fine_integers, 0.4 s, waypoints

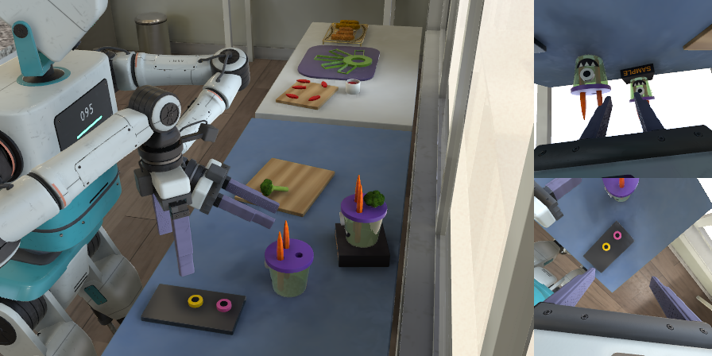R 407 -209 219, 1 -1 -100, 63 -78 1, 116. L 508 48 125, 90 6 -43, -7 100 0, 47. Base. Camera 779 -937 841, -23 82 -52, 97 25 -3
40684,-20900,21861,29537,10468,45,11617,50834,4757,12538,-764,20156,420,4682,0,0,0

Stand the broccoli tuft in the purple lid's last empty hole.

40694,-20898,21895,29529,10467,46,11617,47525,19072,10558,-2951,20519,1782,6206,-6,1,0
